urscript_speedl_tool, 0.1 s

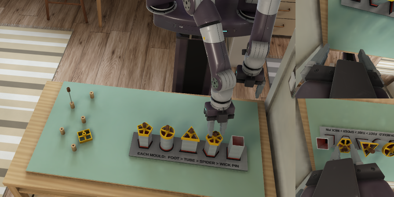R 248 1009 705, 2 98 -21, -99 -1 -12, 34. L 372 981 868, 0 100 0, -99 0 15, 94. Base. Camera 2018, 0 76 65, 100 0 0

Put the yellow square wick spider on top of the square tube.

speedl(in_tool([0.022, 0.037, -0.145, 0.00, 0.00, 0.00]), a=5) # right
rq_move(162) # right
speedl(in_tool([0.000, 0.000, 0.000, 0.00, 0.00, 0.00]), a=5) # left
rq_move(0) # left
set_base([0.000, 0.000, 0.00])
